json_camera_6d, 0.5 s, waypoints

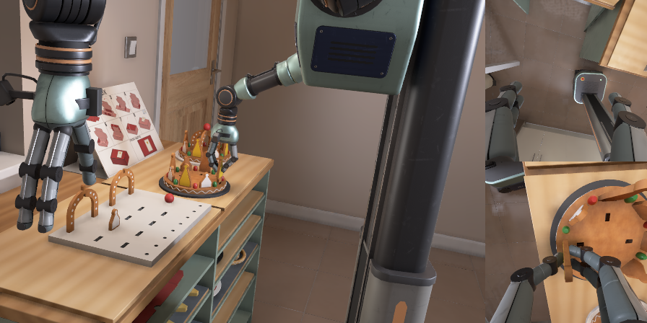R -71 19 1583, -13 94 30, -94 -21 25, 3, tips 0 -10 145, 12 10 146, -12 10 146. L -215 39 594, -10 95 29, 9 -28 96, 126, tips 0 75 145, 12 -74 147, -12 -74 147. Base. Camera 573, 10 -95 -29
{"right": {"position": [-0.071, 0.019, 1.583], "rotation": [-0.299, 0.252, -0.921, -0.945, -0.213, 0.248], "gripper": 0.003, "thumb": [0.000, -0.010, 0.145], "index": [0.012, 0.010, 0.146], "middle": [-0.012, 0.010, 0.146]}, "left": {"position": [-0.215, 0.039, 0.594], "rotation": [-0.991, -0.119, 0.060, 0.091, -0.281, 0.955], "gripper": 0.126, "thumb": [0.000, 0.075, 0.145], "index": [0.012, -0.074, 0.147], "middle": [-0.012, -0.074, 0.147]}, "base": [0.000, 0.000, 0.000]}

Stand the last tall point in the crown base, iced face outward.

{"right": {"position": [-0.070, 0.025, 1.583], "rotation": [-0.300, 0.270, -0.915, -0.943, -0.226, 0.243], "gripper": 0.000, "thumb": [0.000, 0.001, 0.140], "index": [0.012, 0.002, 0.142], "middle": [-0.012, 0.002, 0.143]}, "left": {"position": [-0.215, 0.039, 0.594], "rotation": [-0.991, -0.119, 0.059, 0.091, -0.283, 0.955], "gripper": 0.126, "thumb": [0.000, 0.075, 0.145], "index": [0.012, -0.074, 0.147], "middle": [-0.012, -0.074, 0.147]}, "base": [0.000, 0.000, 0.000]}
